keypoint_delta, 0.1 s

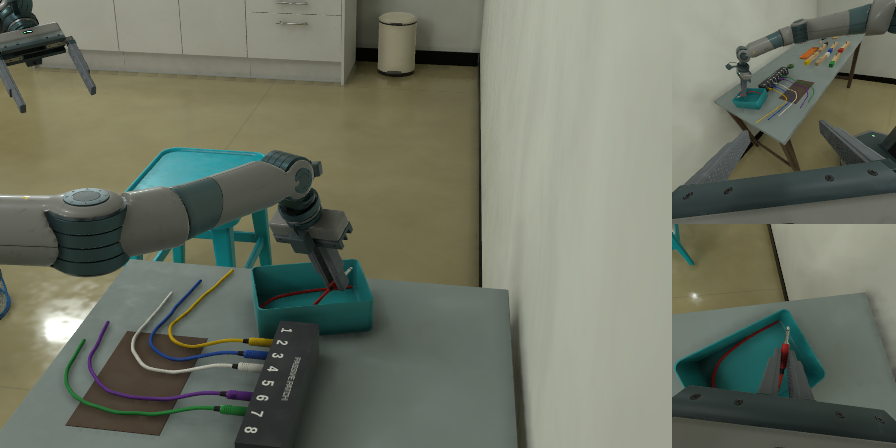R 6 763 1292, 32 91 28, 86 -15 -48, 12. L -544 524 1595, 50 54 -68, -83 9 -54, 128. Camera 830, 0 45 89, 100 -1 0

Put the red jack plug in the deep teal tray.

R506518509505502487486504503 L500500500
